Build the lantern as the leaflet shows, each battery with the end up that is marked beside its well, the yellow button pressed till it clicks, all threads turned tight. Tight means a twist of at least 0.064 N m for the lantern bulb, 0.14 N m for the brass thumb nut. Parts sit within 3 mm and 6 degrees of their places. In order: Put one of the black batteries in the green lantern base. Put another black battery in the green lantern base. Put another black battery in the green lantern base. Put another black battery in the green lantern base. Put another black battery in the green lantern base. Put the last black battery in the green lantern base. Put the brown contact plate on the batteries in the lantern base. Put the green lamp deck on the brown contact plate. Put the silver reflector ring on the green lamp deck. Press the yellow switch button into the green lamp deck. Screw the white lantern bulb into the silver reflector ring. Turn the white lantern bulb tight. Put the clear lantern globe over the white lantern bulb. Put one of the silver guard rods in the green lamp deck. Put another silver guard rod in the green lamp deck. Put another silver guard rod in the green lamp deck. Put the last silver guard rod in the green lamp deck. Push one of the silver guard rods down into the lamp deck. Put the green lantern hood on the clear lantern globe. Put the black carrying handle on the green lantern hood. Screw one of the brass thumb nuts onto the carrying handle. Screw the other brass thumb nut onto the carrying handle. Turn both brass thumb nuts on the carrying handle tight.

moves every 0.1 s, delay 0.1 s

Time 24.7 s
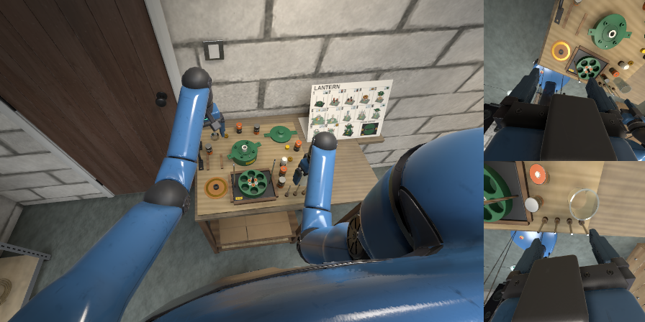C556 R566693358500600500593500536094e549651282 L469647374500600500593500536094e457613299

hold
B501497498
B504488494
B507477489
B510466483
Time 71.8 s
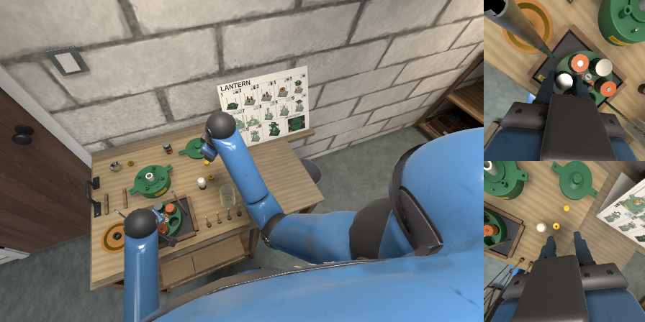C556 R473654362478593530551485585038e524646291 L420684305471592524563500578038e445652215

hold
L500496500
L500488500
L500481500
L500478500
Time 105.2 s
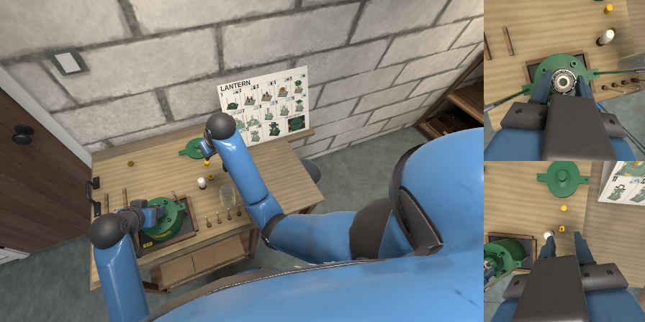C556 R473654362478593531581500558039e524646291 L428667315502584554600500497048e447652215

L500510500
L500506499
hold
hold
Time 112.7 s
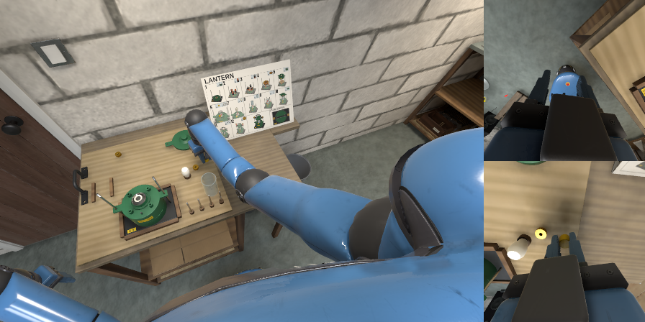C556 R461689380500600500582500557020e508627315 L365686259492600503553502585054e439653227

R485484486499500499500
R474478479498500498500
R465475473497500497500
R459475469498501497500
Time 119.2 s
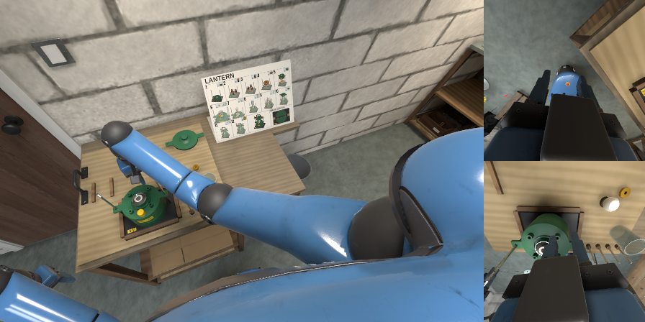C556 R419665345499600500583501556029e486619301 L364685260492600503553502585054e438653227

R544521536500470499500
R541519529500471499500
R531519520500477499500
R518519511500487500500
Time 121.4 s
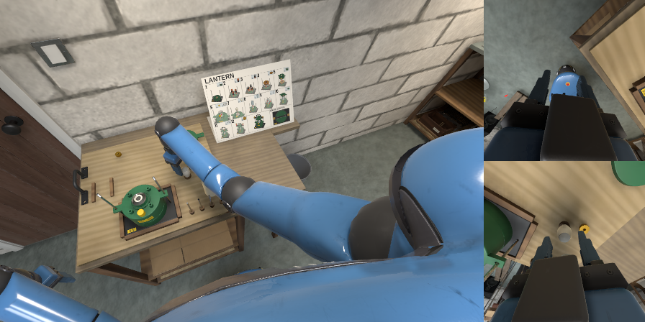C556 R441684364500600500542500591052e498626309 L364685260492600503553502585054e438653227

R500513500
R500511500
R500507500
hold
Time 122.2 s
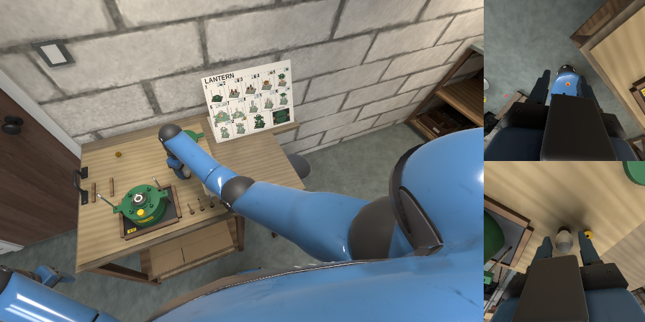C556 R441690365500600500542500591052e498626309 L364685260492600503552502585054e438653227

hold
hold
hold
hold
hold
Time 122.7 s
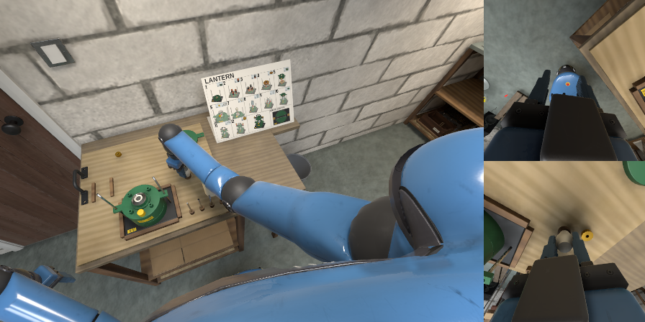C556 R441690365500600500542500591032e498625309 L364685260492600503553502585054e438653227

R500495500
R500488500
R500483499
R499481499500499500500
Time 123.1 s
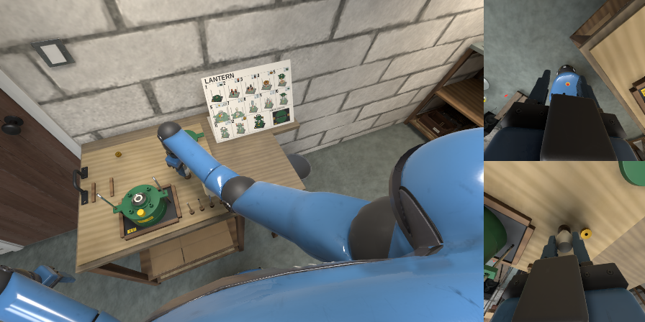C556 R441686364499600500542500591032e499626308 L364685260492600503553502585054e438653227

R492482500500493500500
R481483501501483501500
R469480501503473502500
R459476499504465503500
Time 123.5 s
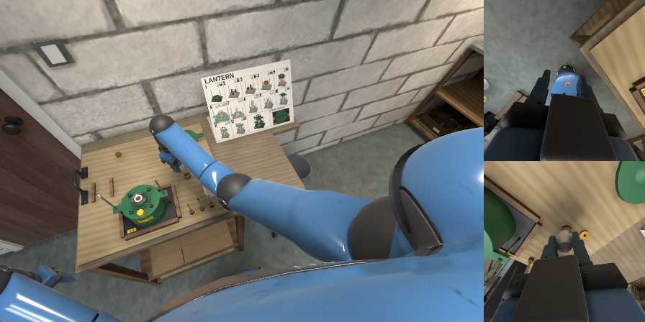C556 R433678365498600502519499598032e493621310 L364685260492600503552502585054e438653227

R456472492504460502500
R458471481503459501500
R466472468502458500500
R476473458501458498500
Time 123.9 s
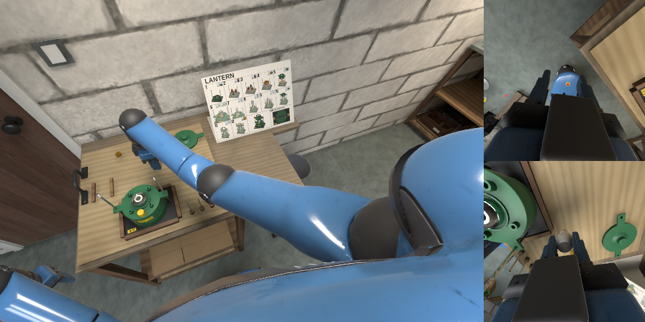C556 R417667359494600504466495594032e485613309 L364686260492600503552502585054e438653227

R485476451501459497500
R491479447500459496500
R496485450499462496500
R498492458498469497500
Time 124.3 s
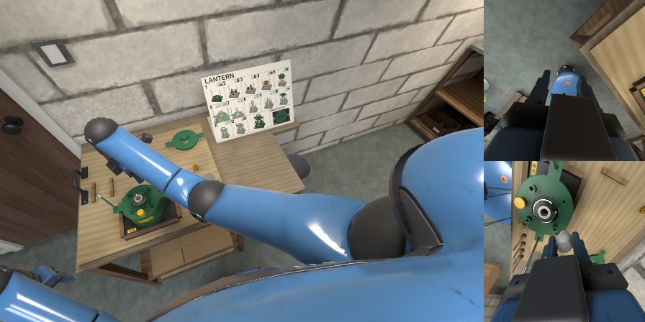C556 R411657338497600502417496556032e481615300 L364685260492600503552502585054e438653227

R499500470498478498500
R500508483499487498500
R500509492499494499500
hold
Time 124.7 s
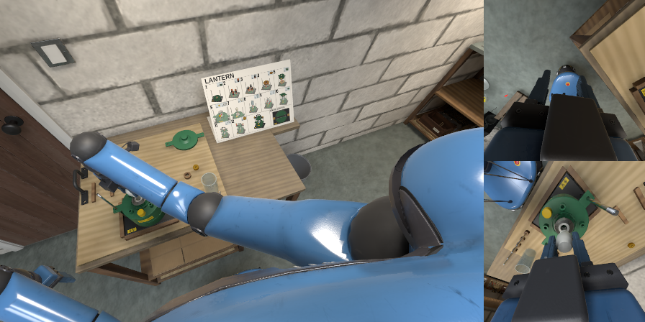C556 R410658326500600500404500529032e480619293 L364685260492600503552502585054e438653227

hold
hold
R500503500
R500506501
R500507501
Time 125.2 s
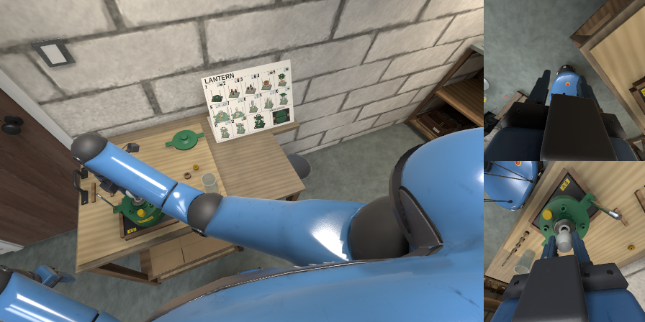C556 R410659326500600500404500529032e481619293 L364685260492600503553502585054e438653227

R500505500
R501505500
R501505500
R500504500
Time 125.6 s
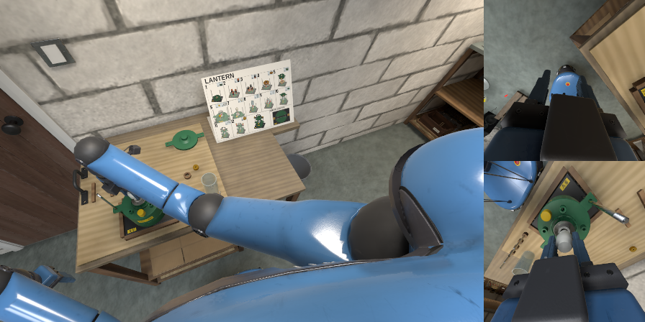C556 R410662326500600499404500529032e481620293 L364685260492600503552502585054e438653227

hold
hold
R500500501
hold
R500500501500513500500
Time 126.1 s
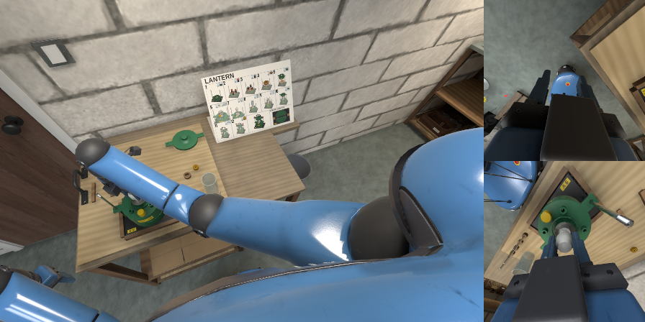C556 R410663326500600500404500529032e481620293 L364685260492600503552501585054e438653227

R500500501500535500500
R500500501500550500500
R500500501500555500500
R500500501500556500500
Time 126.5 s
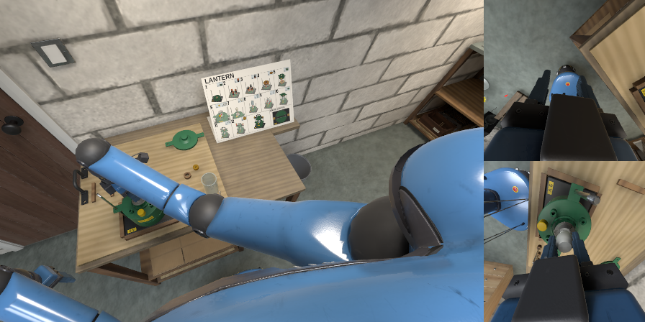C556 R410663326500600500434500575032e481620293 L364685260492600503552501585054e438653227

R500500501500556500500
R500500501500556500500
R500500501500556500500
R500500500500555500500
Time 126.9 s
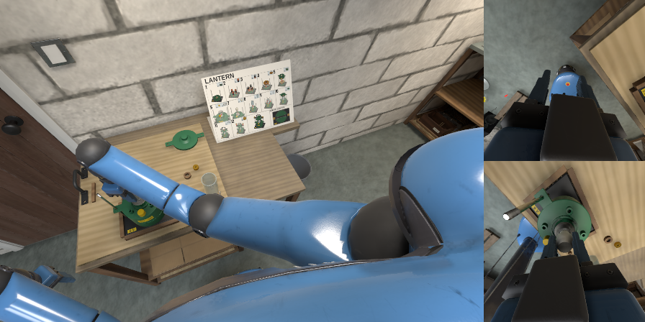C556 R410663326500600500513500599032e481620293 L364685260492600503553501585054e438653227

R500500500500555500500
R500500500500556500500
R500500500500556500500
R500500500500556500500
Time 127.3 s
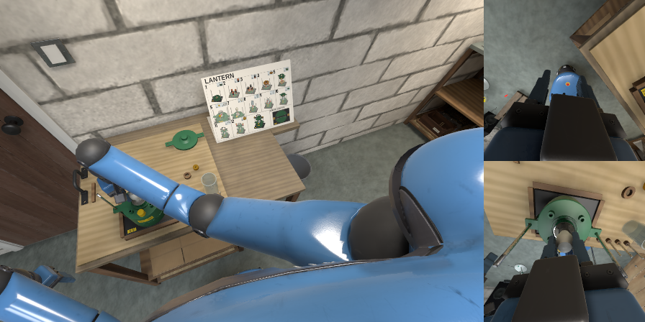C556 R410663326500600500583500556032e481620293 L364685260492600503552502585054e438653227

R500500500500556500500
R500500500500555500500
R500500500500555500500
R500500500500555500500
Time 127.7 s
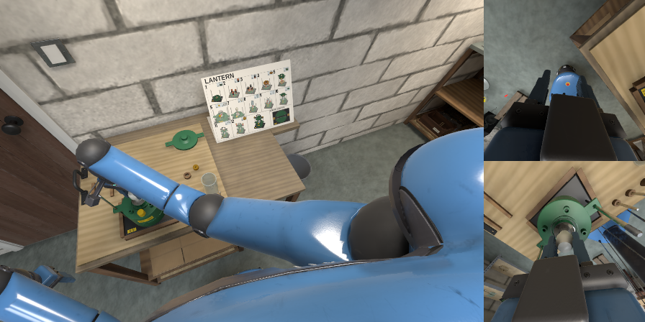C556 R410663326500600500597500476032e481620293 L364685260492600503553502585054e438653227

R500500500500556500500
R500500500500556500500
R500500500500556500500
R499500500500556500500
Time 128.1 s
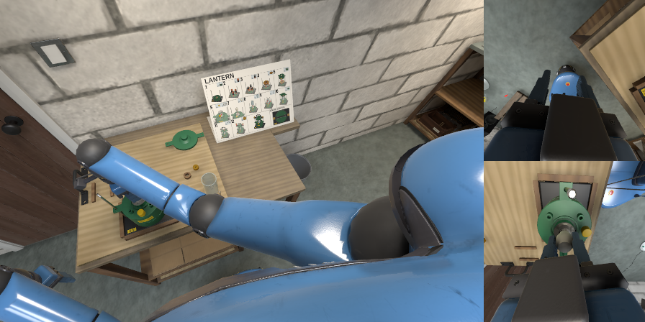C556 R410663326500600500546500411032e481620293 L364685260492600503553502585054e438653227

R499500500500555500500
R499500500500542500500
R499500501500521500500
hold
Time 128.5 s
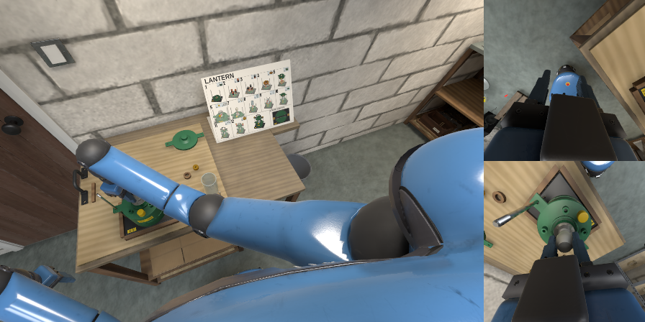C556 R410663326500600500477500403032e481620293 L364685260492600503552502585054e438653227

hold
R499500501500500500510
R499500501500500500507
hold
R500500500500499500500
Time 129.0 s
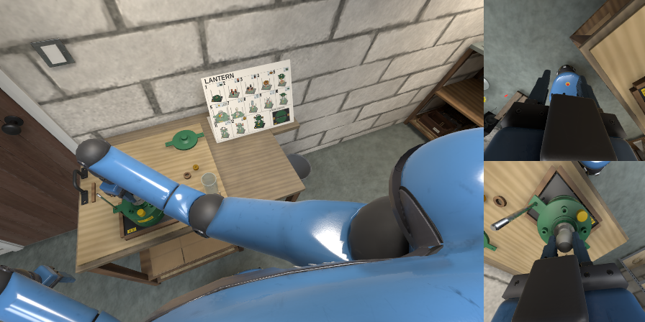C556 R410663326500600500476500403041e481619293 L364685260492600503553502585054e438653227

R501500500500495500500
R501500500500475500500
R500500500500453500500
R500500499500443500500
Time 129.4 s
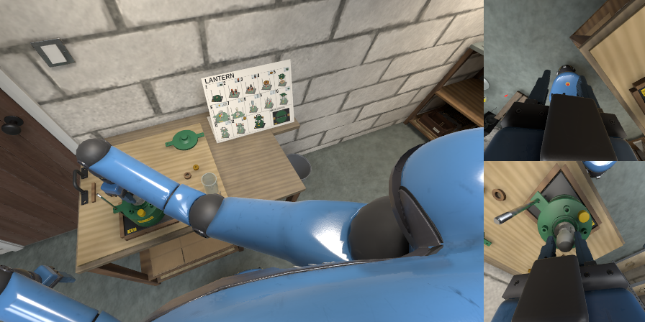C556 R410663326500600500492500400039e481620293 L364685260492600503552502585054e438653227

R500500499500441500500
R500500500500441500500
R500499500500441500500
R501499500500441500500
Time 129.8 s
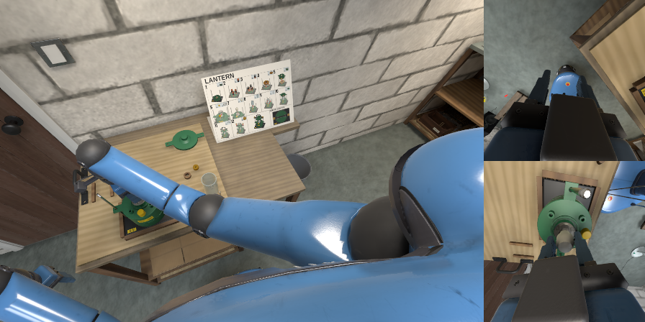C556 R410663326500600500579500439039e481620293 L364685260492600503552502585054e438653227

R501500500500442500500
R500500500500442500500
R500499500500441500500
R500499500500441500500
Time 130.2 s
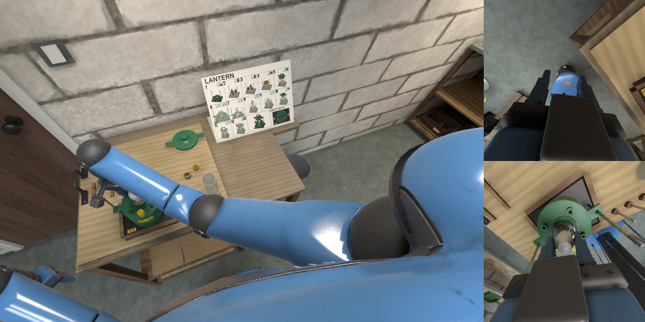C556 R410663326500600500599500512039e481620293 L364685260492600503552502585054e438653227

R500500500500441500500
R500500500500441500500
R500500500500441500500
R500500500500441499500
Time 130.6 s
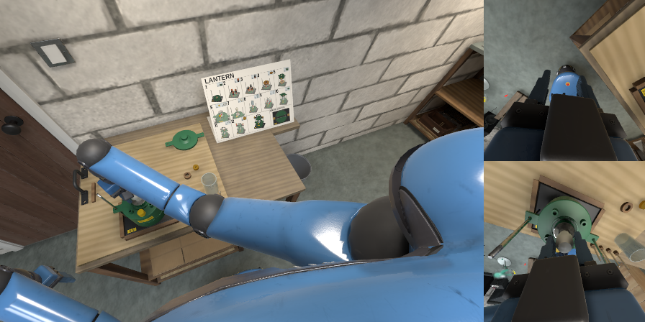C556 R410663326500600500543500590039e481620293 L364685260492600503552502585054e438653227

R501499500500441499500
R501499499500442500500
R500500500500441500500
R500500500500441500500
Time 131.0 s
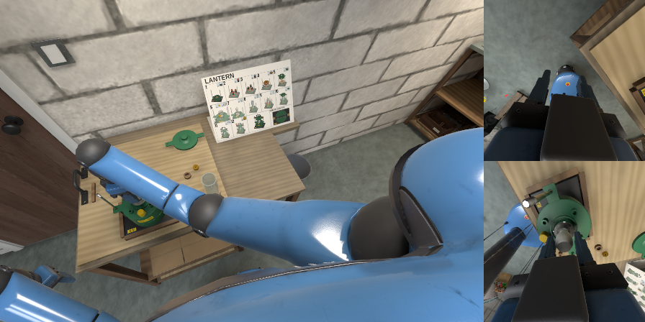C556 R410663326500600500456500590039e481620293 L364685260492600503553502585054e438653227

R500500500500442500500
R500500500500442500500
R500500500500441500500
R500500500500441500500
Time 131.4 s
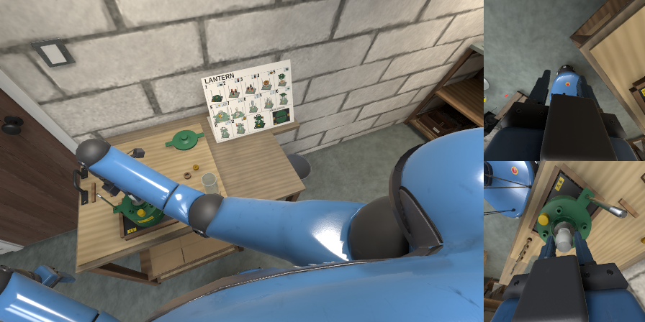C556 R410663326500600500406500533039e481619293 L364685260492600503553502585054e438653227

R501500499500441500500
R501499499500441500500
R500499500500446500500
R500500500500467500500
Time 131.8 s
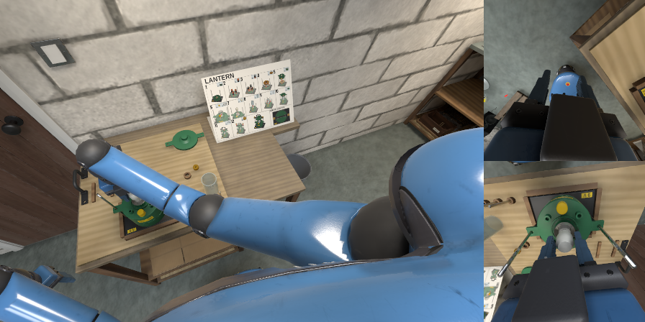C556 R410663326500600500421500438039e481620293 L364685260492600503552502585054e438653227

R500500500500488500500
hold
hold
R500500500500501500490
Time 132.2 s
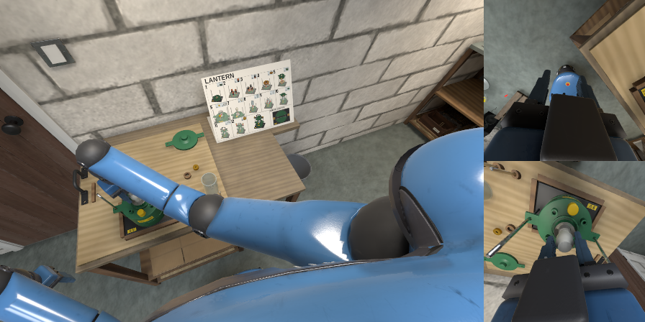C556 R410663326500600500435501424039e481620293 L364685260492600503552502585054e438653227

hold
hold
hold
R500499500500504500500
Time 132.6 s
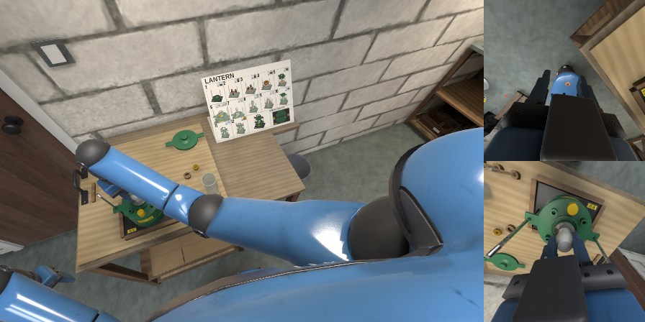C556 R410663326500600500435501424032e481620293 L364685260492600503552502585054e438653227

R500499500500524501500
R500499500500547501500
R500500500500557500500
R500500500500558500500
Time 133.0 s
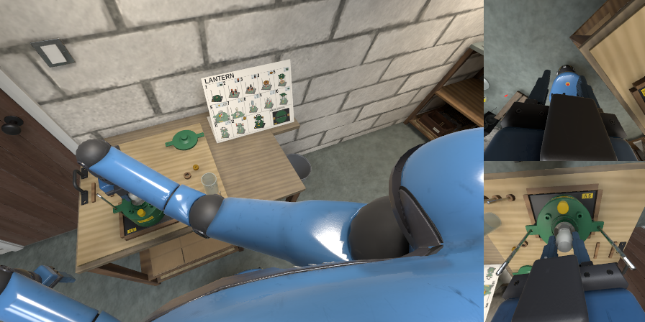C556 R410663326500600500404500473032e481620293 L364685260492600503552502585054e438653227

R500499500500559501500
R500499500500559501500
R500500500500559500500
R500500500500559500500
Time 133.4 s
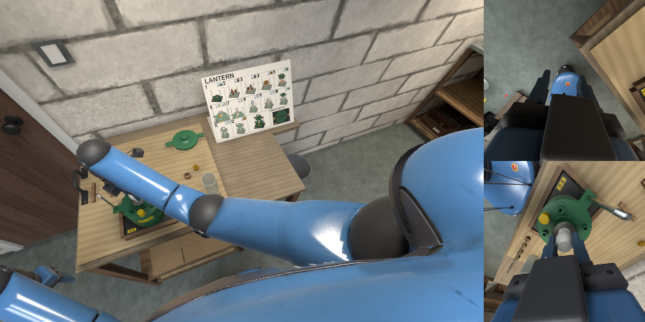C556 R410663326500600500419500558032e481620293 L364685260492600503553502585054e438653227

R499500500500559500500
R499499500500559500500
R499500500501559500500
R499500500501558500500
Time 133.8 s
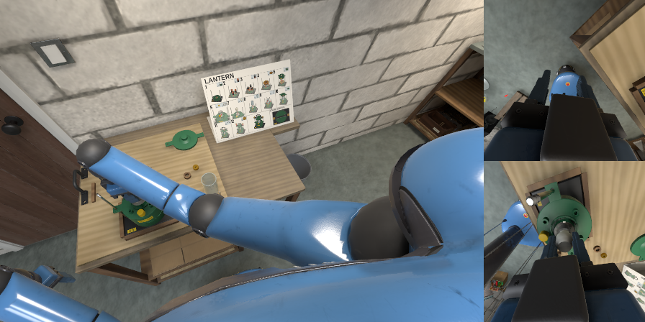C556 R410663326501600500484500599032e481619293 L364685260492600503552502585054e438653227

R499500501501559500500
R499500501501559500500
R499500501501559500500
R500500501501559500500
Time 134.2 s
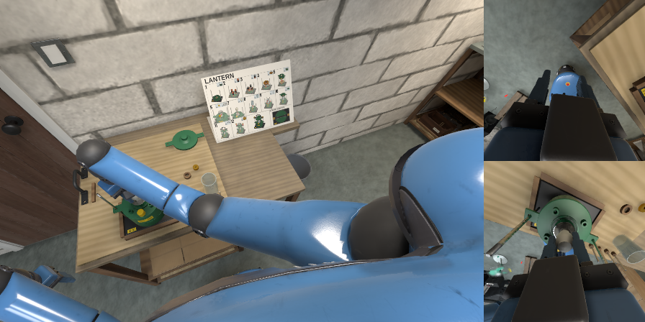C556 R410664326501600500567500575032e481619293 L364685260492600503553502585054e438653227

R500500501501559500500
R500500501501559500500
R500500501501559500500
R500500501500559500500
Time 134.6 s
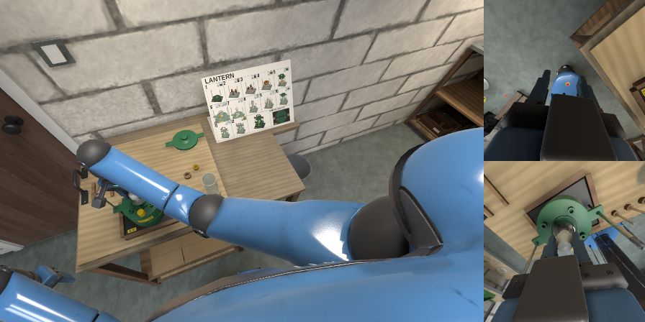C556 R410664326500600500600500494032e481620293 L364685260492600503552501585054e438653227

R500500501500558500500
R500500501500559500500
R501500501500559500500
R501500501500559500500
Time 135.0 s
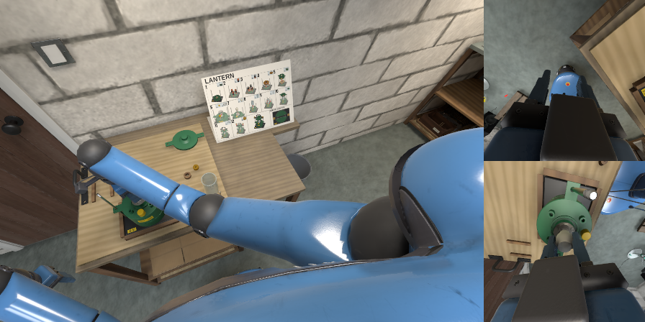C556 R410664326499600499549500413032e481620293 L364685260492600503553501585054e438653227

R500500500500559499500
R500500500500555499500
R500500500500534500500
hold
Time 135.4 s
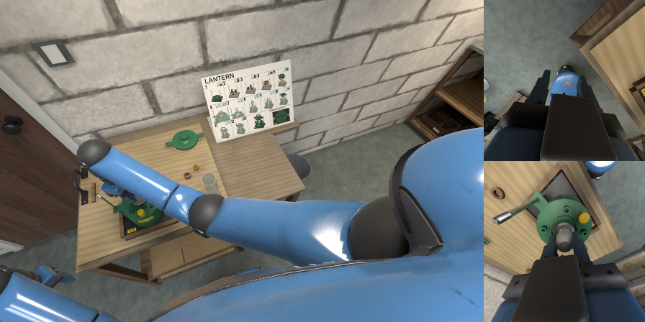C556 R410664326500600500477500403032e481620293 L364685260492600503552502585054e438653227

R500500500500502500500
hold
hold
R500499500500499500510
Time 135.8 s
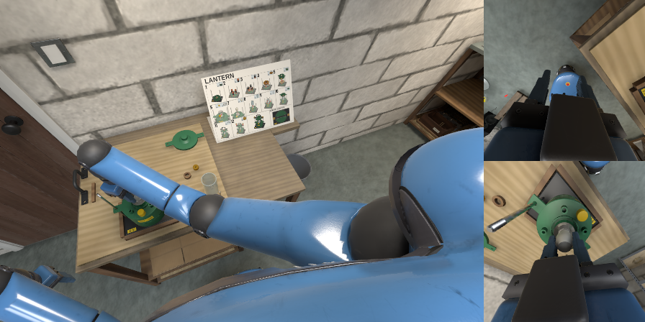C556 R410664326500600500476500403032e481620293 L364685260492600503553502585054e438653227

R500499500500499500507
hold
hold
R501500500500497500500
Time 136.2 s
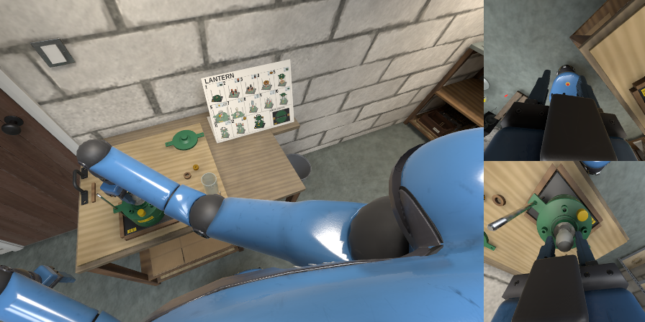C556 R410664326500600500476500403042e481620293 L364685260492600503552502585054e438653227

R501500500500477500500
R500500500500456500500
R500500500500447500500
R500500499500445500500
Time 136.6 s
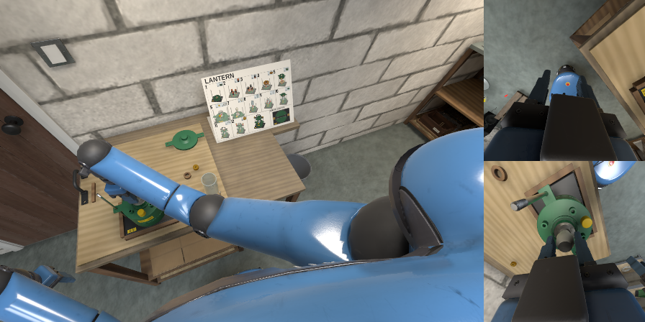C556 R410664326500600500531500405039e481620293 L364685260492600503552502585054e438653227

R500500499500445500500
R500499500500445500500
R500499500500445500500
R501500500500445500500
